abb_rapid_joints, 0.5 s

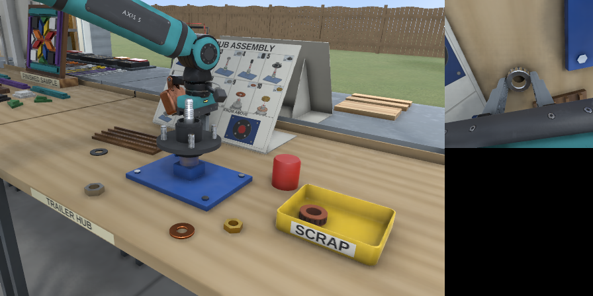R joints 13 8 105 0 67 -107, 697 -141 25, 0 0 -100, -100 -7 0, 38. Base. Camera 77 -719 325, 73 58 -36, 63 -77 3
MoveAbsJ [12.5,7.8,105.1,0.2,66.8,-106.5], vmax, fine, tool0;
g_MoveTo 38.4;
Set_base [0.0,0.0,0.0];

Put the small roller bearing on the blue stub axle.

MoveAbsJ [14.7,3.8,99.3,0.2,76.8,-108.6], vmax, fine, tool0;
g_MoveTo 28.9;
